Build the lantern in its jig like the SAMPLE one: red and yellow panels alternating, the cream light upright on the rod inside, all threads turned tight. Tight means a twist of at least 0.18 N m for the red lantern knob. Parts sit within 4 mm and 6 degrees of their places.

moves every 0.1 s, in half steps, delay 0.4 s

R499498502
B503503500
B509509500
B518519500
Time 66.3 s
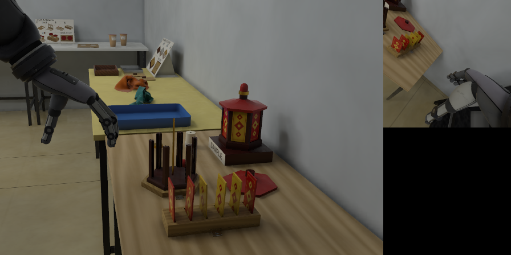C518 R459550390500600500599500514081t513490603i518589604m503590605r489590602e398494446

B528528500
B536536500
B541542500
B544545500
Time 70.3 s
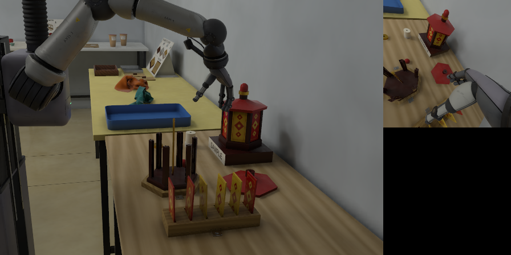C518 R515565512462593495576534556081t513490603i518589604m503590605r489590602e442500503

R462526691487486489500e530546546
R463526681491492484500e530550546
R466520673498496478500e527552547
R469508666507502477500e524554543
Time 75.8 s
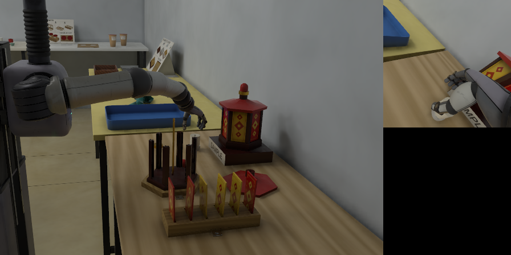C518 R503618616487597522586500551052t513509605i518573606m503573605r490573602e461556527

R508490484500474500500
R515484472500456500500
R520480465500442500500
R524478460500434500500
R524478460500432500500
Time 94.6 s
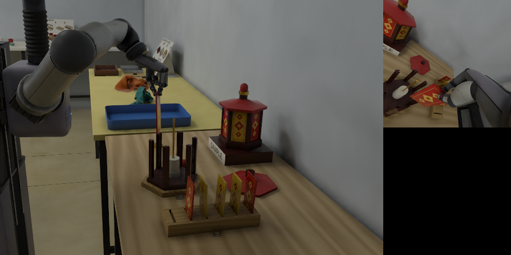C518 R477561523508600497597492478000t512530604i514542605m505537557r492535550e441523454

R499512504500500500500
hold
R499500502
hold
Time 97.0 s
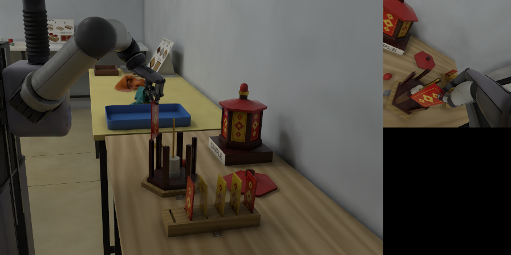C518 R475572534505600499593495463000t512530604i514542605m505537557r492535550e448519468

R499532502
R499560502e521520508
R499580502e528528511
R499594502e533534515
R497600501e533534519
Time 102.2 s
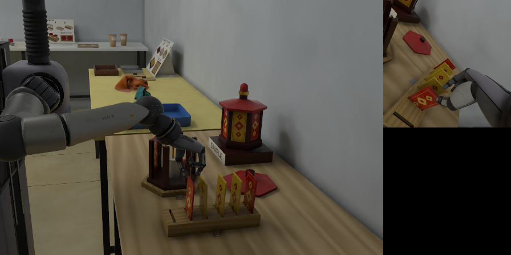C518 R504601469508600502597492522010t513523604i513555606m505537562r492534555e414565425

Rt500504500i501494500
R499504502t500504500i501494500
Rt500504500i501494499
Rt500504500i501495499
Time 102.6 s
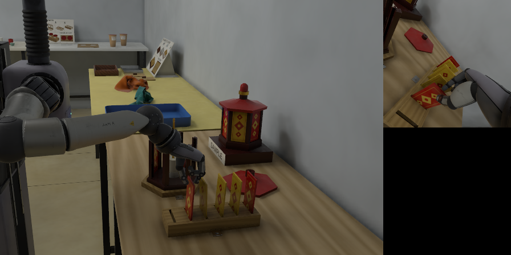C518 R504606469508600502597492522005t513527604i513551606m505537562r492534555e414565425

Rt500502500i500498500
Rt500504498i500495498
Rt501508497i501490496m500500497r500500498
Rt501511496i502488495
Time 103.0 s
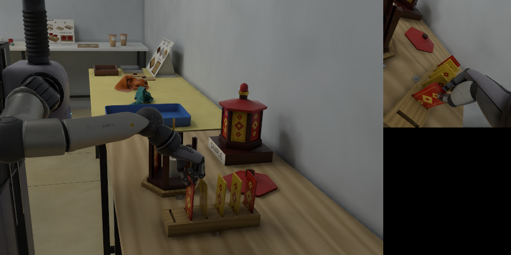C518 R504607469508600502597492522000t513530605i514545606m505537562r492534555e414565425

R501494503t501510497i502491497r500500497
R499474502t501508497i501493497m500500497
R499444502t501506498i501493498r500500498
R499408502i501494498m500500497r500500498
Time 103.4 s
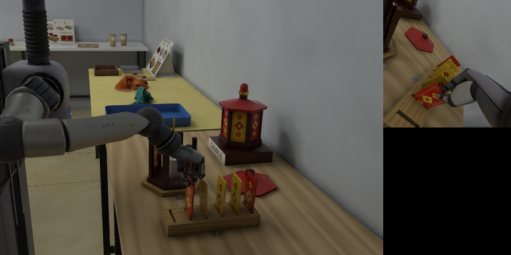C518 R504607469508600502597492522000t513531604i514543605m505537561r492534554e414566425

R498378506498498499500t501505499m500500497r500500498
R496356516498488499500t501504499i501495498r500501498
R493346529498476499500m500500499
R488362549499456502500i500496499
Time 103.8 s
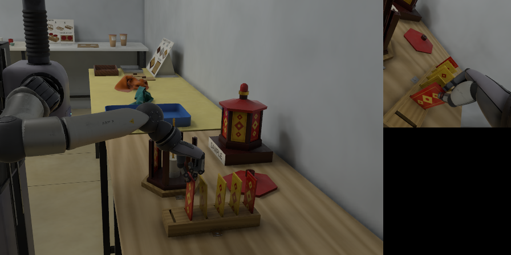C518 R504603469508600502597492521000t513531604i514544606m505537557r492534552e414565425

R483388566499440502500m500500501
R482418576499428502500r500500501
R481438583500424500500
R481454583500422500500
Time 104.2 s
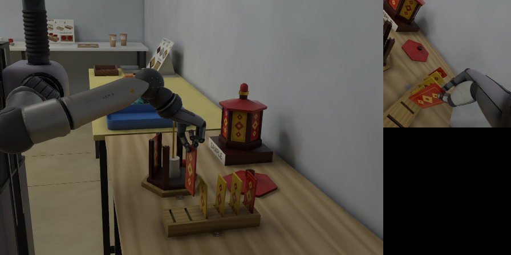C518 R504582472508600502596492528000t513531604i514543605m505537555r492535550e416561425

R481464583500422500500t500504499m500500501
R481470583500422500500e547462529
R481474585499422502500i500497499
R481476585499422502500
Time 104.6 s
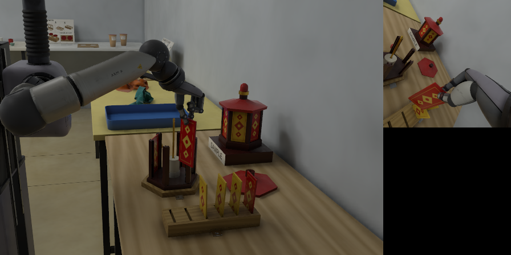C518 R501569483506600504579493561000t513531604i514544606m505537556r492535550e421552428

R481476585499422502500
R481478585502422501500
R481480583502424501500
R484496577502428501500
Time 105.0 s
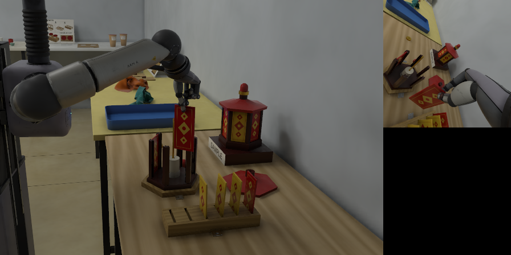C518 R498564495504600505547494588000t512530605i514543606m505537557r492535550e428545432

R484512569500436500500
R488536549500454500500
R492546531500472500500
R494540515
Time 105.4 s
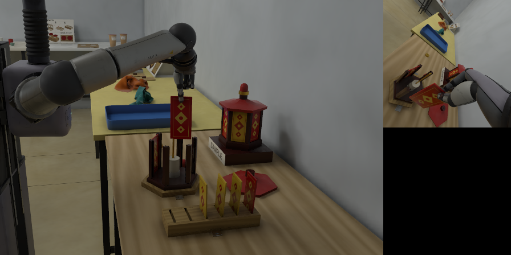C518 R495561508501600506508494600000t512530605i514543605m505537557r492535550e437539440

hold
hold
hold
hold
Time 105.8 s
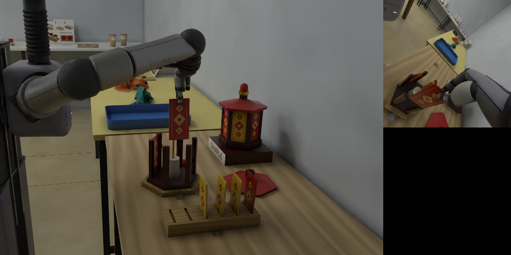C518 R494566516499600506483494598000t512530605i514543605m505537557r492535550e444538446

hold
hold
hold
hold
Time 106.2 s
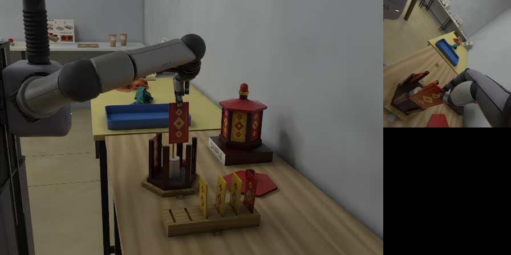C518 R493568516499600506482494598000t512530605i514543605m505537557r492535550e444539446

hold
R499500502501502503500
R499500502503504503500
R499502502505504504500
hold
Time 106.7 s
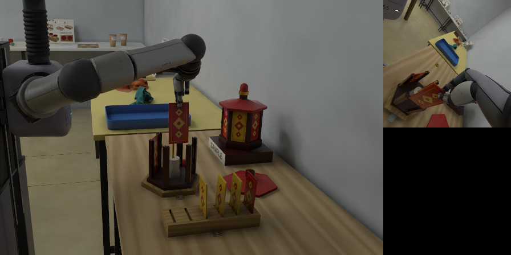C518 R493568516499600506482494598000t512530605i514543605m505537557r492535550e444539446

R499504502
R499506502
R499508502t501505498i500498499
R499510502
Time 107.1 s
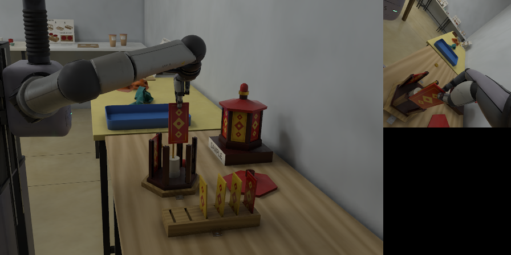C518 R493568516497600508484492598000t512530605i514543605m505537557r492535550e444539445

R499510502
R497512501
R497512501
R497512501
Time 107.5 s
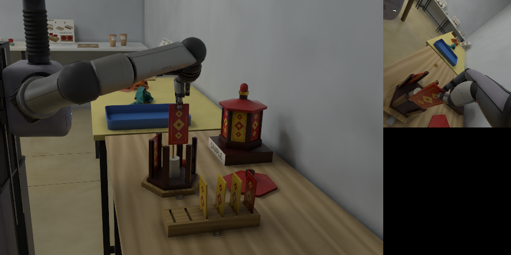C518 R493569516497600508484491598000t512530604i514543605m505537557r492535550e444540445

R499508502
hold
hold
hold
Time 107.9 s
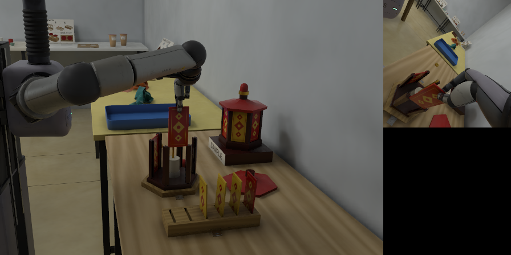C518 R493571516497600508484491598000t513530604i514542605m505537557r492535550e444541445

R499514504e501512496
R498534506498502499500
R499560504
R499580504
R497594503
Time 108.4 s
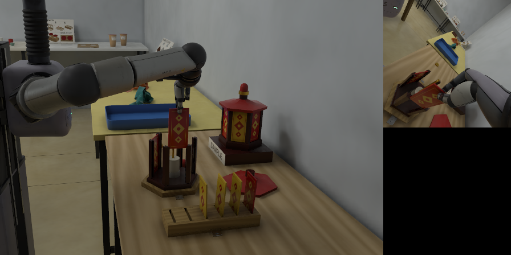C518 R494572516497600508484491598000t513530604i514542605m505537557r492535550e444541445

R497600501
R497596501
R499588502
R499570502
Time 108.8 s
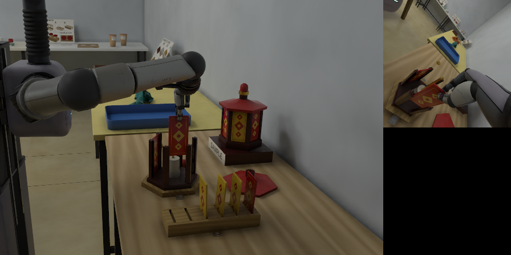C518 R494580516497600508485492599000t513530604i514542605m505537557r492535550e445544444

R497552501
R497530501
hold
hold
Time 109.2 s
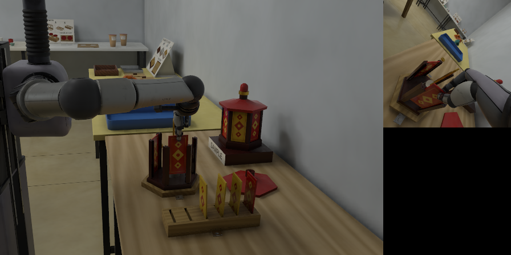C518 R493595516497600508485492599000t513530604i514542605m505537557r492535550e445548443

hold
hold
Rt501503499i500499500
R499496502t500499500i500501500
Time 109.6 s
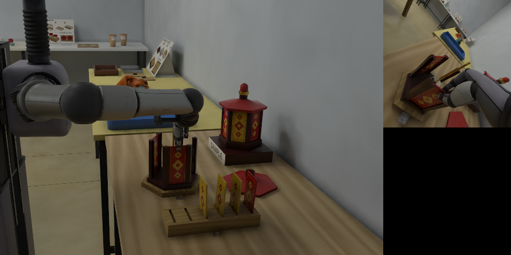C518 R493602516497600508485492599000t513530604i514542605m505537557r492535550e446550443

R499486502t500498500i500501500
R499472502t500497500i500503501
R500448500t500497500i499505501
R500428494500506500500t500493500i498513501m500500501r500500501e488486493
R509418476500526500500t500494500i498513500m500500503r500499503
R518420453498548499500t500501500i499506499m500500504r500499504
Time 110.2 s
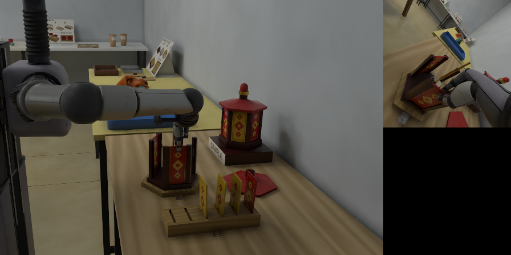C518 R493601516497600508485492599000t512528604i514542605m505537557r492535550e446550443

R525444435498566499500t501500500i500504499m500499503
R527470423498576499500t500502500m500500503r500500502
R531494420501580498500
R532506416501584498500r500500501
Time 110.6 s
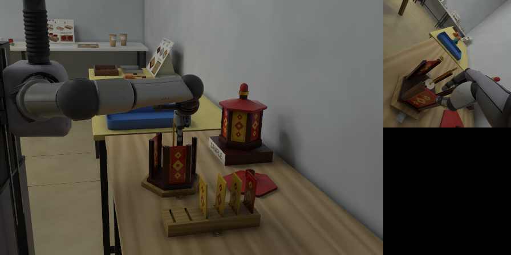C518 R494592515498600508488492599009t512522604i513551606m505537558r492535551e444548442

R534512417501584498500
R534514417501584498500
R533516418498584499500
R533516418498584499500t500499500i500501500
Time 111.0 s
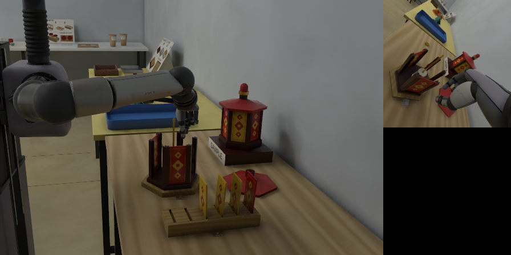C518 R498586504501600507525493596010t513523604i513554605m505537562r492534555e435548435

R533516418499584497500
R532518420499582497500
R528530425501574498500
R526542437501564498500
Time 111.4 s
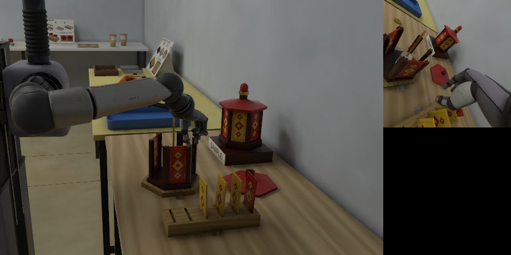C518 R505589489505600506569493572010t512524604i513555605m505537562r492534555e426552430

R517552455500546500500
R510552474498528499500
R504538489
hold
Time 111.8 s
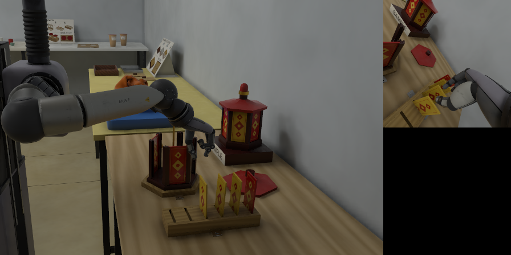C518 R510592476507600503593492537011t512523604i513556605m505537562r492534555e422556428

hold
hold
hold
hold
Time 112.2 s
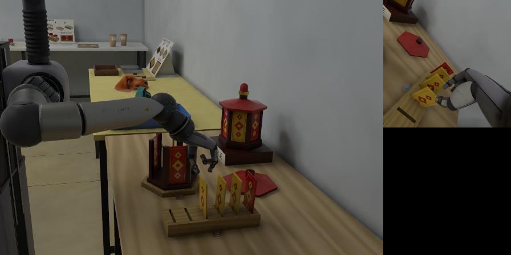C518 R512600472508600501597492522011t512523604i513556605m505537562r492534555e421558427

R499516502
R499532502
R499540502
R499536502t500504500i500496500
R499524502t500505500i500495500
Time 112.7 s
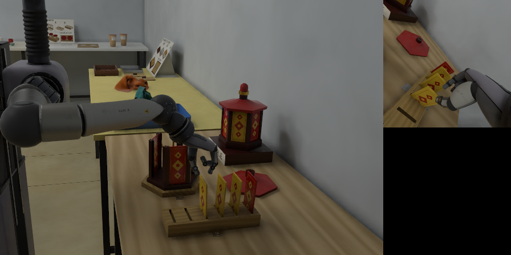C518 R512600472508600501597492521011t512523604i513556605m505537562r492534555e421558427

R499514502t500505500i500495500
Rt500505500i500495500
R499504502t500504500i500495500
Rt500504500i501495500
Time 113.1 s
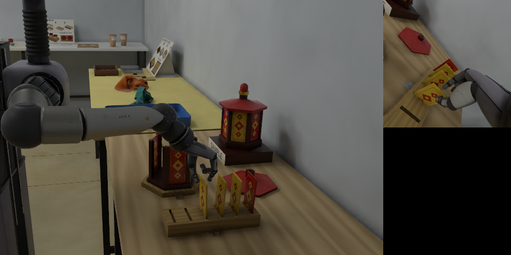C518 R512605472508600501597492521010t512523604i513555605m505537562r492534555e422558427

Rt500505500i501494500
Rt500505500i501495500
Rt500502500i500497500
Rt501504498i501494498
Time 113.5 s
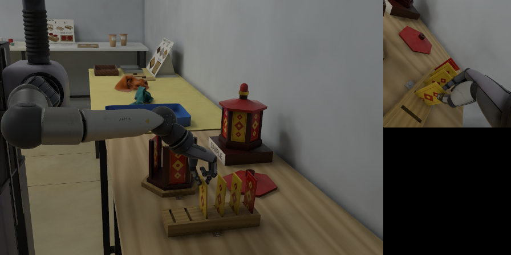C518 R512607472508600501597492522000t513530605i513548606m505537562r492534555e422559427

Rt501509496i501490496m500500497r500500498
R499496502t502511496i502490496
R499476502t501510497i501494498r500500497
R499452504t501509497i501497498m500500497
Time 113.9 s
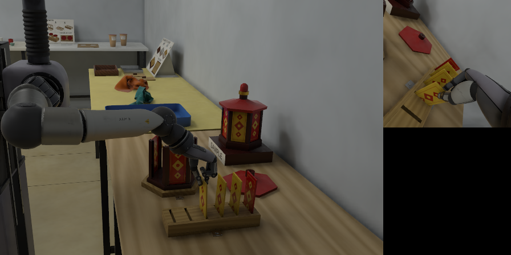C518 R512607472508600501597492522000t512532605i514545606m505537562r492534555e422559427

R499420504t500508498i500498499r500500498
R496396505m500500497r500500498
R490374515500496500500t501507498i500499499m500500497r500500498
R477364532500492500500m500500498r500501498
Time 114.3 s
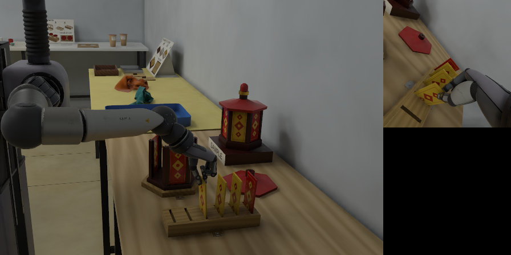C518 R512606472508600501597492521000t513530605i514542605m505537559r492534553e422559427

R458372559500484500500e507478505
R439390586500476500500i500499499m500500501e508474507
R425414606501470503500e508472507
R417428618501466503500t501506498i500499499r500500501e511466511
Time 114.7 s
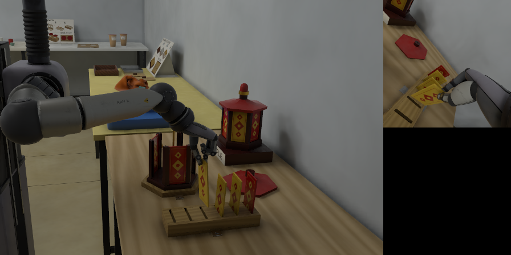C518 R511591473508600501597492522000t512530605i514542605m505537556r492534551e421556427

R414440626501464503500e515464512
R411444627500462500500i500499499
R411448629500462500500
R412452625502464501500m500500501
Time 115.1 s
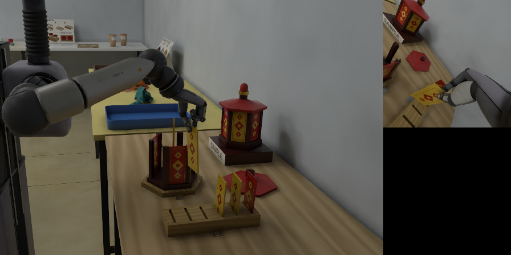C518 R502574485508600503594492534000t512530605i514543605m505537556r492535550e422552428

R421474611501468503500i500500499
R435500593501474503500
R456526565501482503500
R476540536
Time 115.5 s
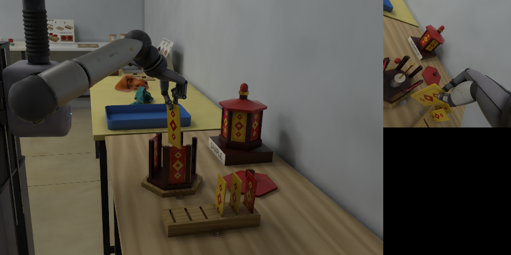C518 R489565504507600504585492552000t512530605i514543605m505537556r492535550e425546431

R489534517
R495520507500498500500
hold
R499502502
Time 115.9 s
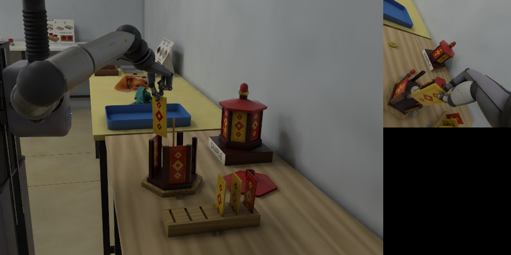C518 R480564517505600505578493562000t512530605i514543605m505537557r492535550e428539434

hold
hold
hold
hold
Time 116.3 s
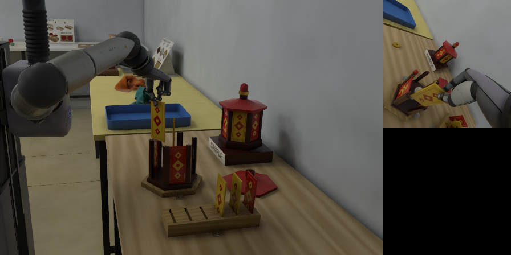C518 R478568519505600505577493563000t512530605i514543605m505537557r492535550e429540434

R501500503
hold
hold
hold
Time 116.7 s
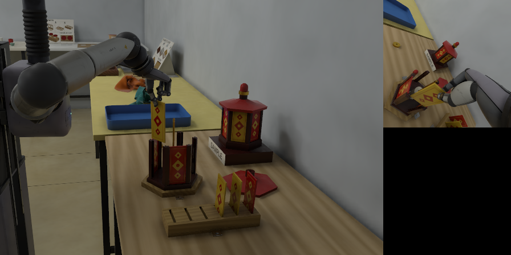C518 R478569519505600505577493564000t512530605i514543605m505537557r492535551e429540434

hold
R501498503499502502500
R502500505497506503500
R502502505494506504500
R502506505
R500508504
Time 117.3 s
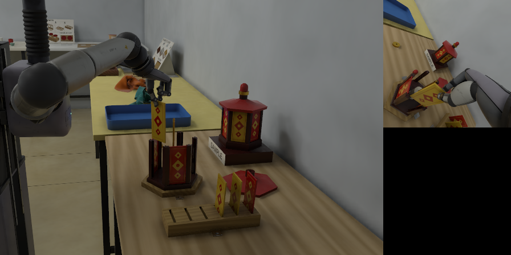C518 R479569519505600505577493564000t512530605i514543605m505537557r492535551e429540434

R499510502
R499512502
R499512502
R499512502
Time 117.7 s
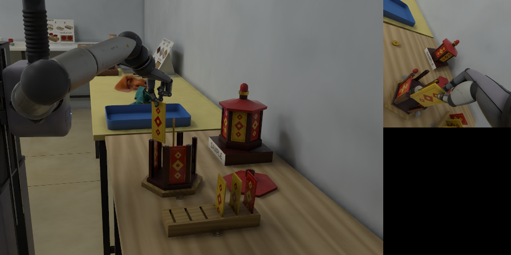C518 R479569519503600503579495562000t512530605i514543605m505537557r492535550e430538435

R499512502
R499510502
hold
hold
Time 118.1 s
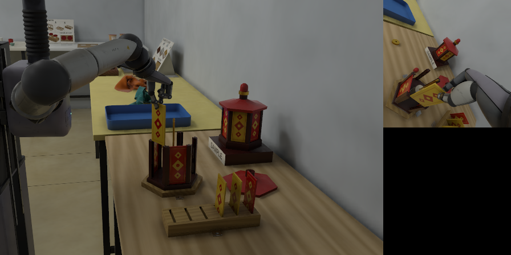C518 R479571519503600503579496562000t512531605i514543605m505537557r492535550e430539435

hold
hold
R499514502
R499534502
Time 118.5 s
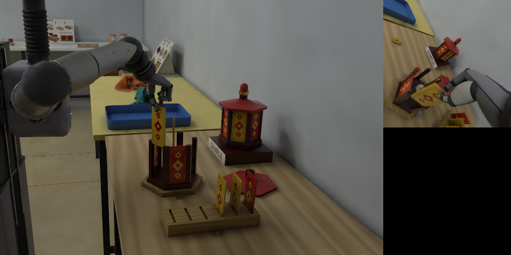C518 R479573519503600503579496562000t512531605i514543605m505537557r492535550e430539435

R499560502
R499578504
R499594502
R497600503
R497598501e509536493
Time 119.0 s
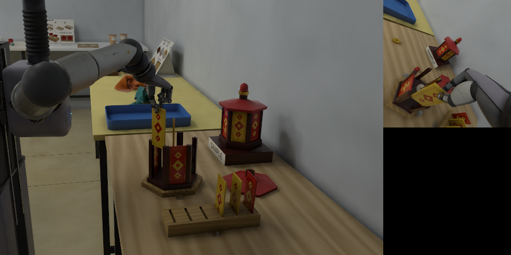C518 R479575519503600503579496561000t512531605i514543606m505537557r492535551e430540435

R497588501e510534495
R497570501
R499552502
R499532502
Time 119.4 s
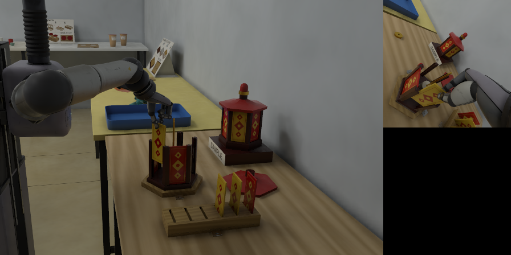C518 R479588519503600503579496561000t512531605i514544606m505537557r492535551e431544434

hold
hold
hold
hold
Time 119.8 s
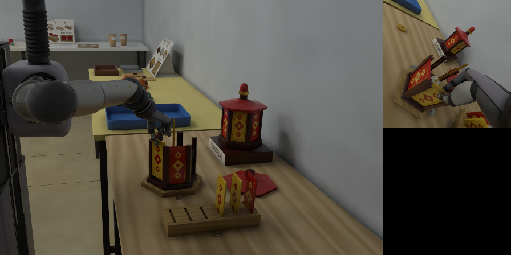C518 R479599519503600503579496562000t512531604i514544606m505537557r492535551e433548434

R499500502t501504499
R499496502t500501500i500499500
R499486502t500499500i500501500
R499472502t500498500i500502501
R504446500t500497500i499503500
R512426490501504498500t501500500i500501500
